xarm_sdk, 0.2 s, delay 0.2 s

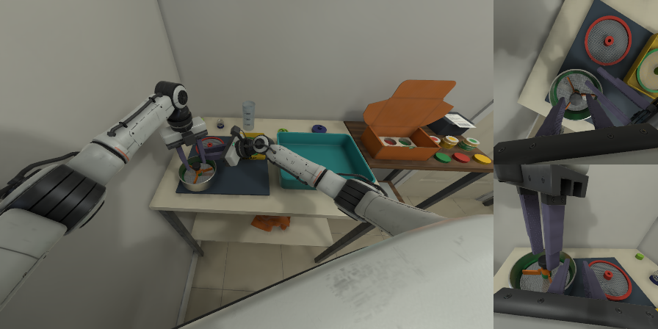R 651 -19 74, 52 75 -41, 82 -57 0, 30. L 594 23 93, 0 0 -100, 27 -96 0, 50. Camera 144 -25 553, 62 -21 -75, -32 -95 0
right.set_servo_cartesian([650.6, -19.3, 74.0, 179.7, -65.9, 55.3])
right.set_gripper_position(200)
left.set_servo_cartesian([594.0, 22.7, 93.3, -179.9, -0.1, 15.9])
left.set_gripper_position(332)

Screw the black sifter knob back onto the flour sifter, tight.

right.set_servo_cartesian([655.7, -69.4, 127.5, 179.7, -65.9, 55.4])
left.set_servo_cartesian([612.8, 32.6, 168.0, -180.0, -0.1, 15.8])
